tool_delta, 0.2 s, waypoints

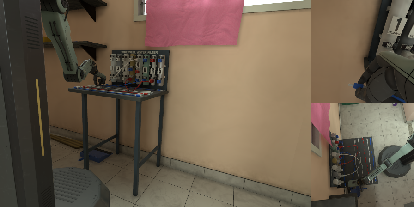R -522 161 1549, -25 89 38, 67 -12 73, 0, tips 19 41 148, 22 68 150, 8 52 83, -13 49 74. Base. Camera 887, 1 20 98, 100 -5 0

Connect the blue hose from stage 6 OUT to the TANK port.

R500500500t503519494i502483493m500500496r500501497 B500500500
